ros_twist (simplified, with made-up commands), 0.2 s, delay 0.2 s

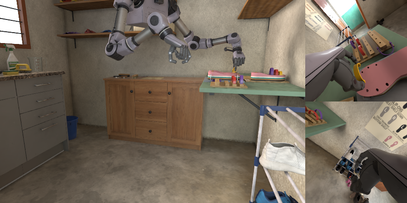R 440 -300 1016, 0 0 -100, 94 34 0, 12, tips 15 27 108, 23 65 110, 5 44 74, -11 40 66, -27 38 59. L 498 436 960, 0 -2 -100, -47 88 -2, 36, tips 15 -11 124, 23 -79 126, 5 -44 63, -12 -42 56, -28 -40 51. Base. Camera 928 -1146 1049, -59 78 -22, 79 61 0

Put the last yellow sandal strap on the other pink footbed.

right_twist: {linear: {x: 0.000, y: 0.000, z: 0.000}, angular: {x: 0.00, y: 0.00, z: 0.00}}
right_gripper: {position: 0.012}
right_thumb: {thumb_x: 0.000, thumb_y: 0.000, thumb_z: 0.000}
right_index: {index_x: 0.000, index_y: 0.000, index_z: 0.000}
right_middle: {middle_x: 0.000, middle_y: 0.000, middle_z: 0.000}
right_ring: {ring_x: 0.000, ring_y: 0.000, ring_z: 0.000}
right_little: {little_x: 0.000, little_y: 0.000, little_z: 0.000}
left_twist: {linear: {x: -0.001, y: 0.003, z: 0.001}, angular: {x: 0.00, y: 0.00, z: 0.00}}
left_gripper: {position: 0.021}
left_thumb: {thumb_x: 0.000, thumb_y: 0.000, thumb_z: 0.000}
left_index: {index_x: 0.000, index_y: 0.000, index_z: 0.000}
left_middle: {middle_x: 0.000, middle_y: 0.000, middle_z: 0.000}
left_ring: {ring_x: 0.000, ring_y: 0.000, ring_z: 0.000}
left_little: {little_x: 0.000, little_y: 0.000, little_z: 0.000}
cmd_vel: {linear: {x: 0.000, y: 0.000}, angular: {z: 0.00}}
